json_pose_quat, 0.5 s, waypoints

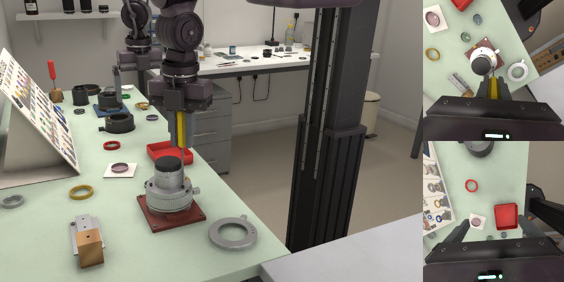R 380 -201 174, 0 0 -100, -100 0 0, 110. L 386 135 177, 0 0 -100, -76 65 0, 20. Base. Camera 611 774 471, -38 -84 -40, -91 41 1
{"right": {"position": [0.380, -0.201, 0.174], "rotation": [0.000, -0.707, 0.707, -0.001], "gripper": 0.110}, "left": {"position": [0.386, 0.135, 0.177], "rotation": [0.001, 0.421, -0.907, -0.001], "gripper": 0.020}, "base": [0.000, 0.000, 0.000]}

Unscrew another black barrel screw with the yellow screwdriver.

{"left": {"position": [0.387, 0.136, 0.170], "rotation": [0.002, 0.476, -0.879, -0.001], "gripper": 0.000}}
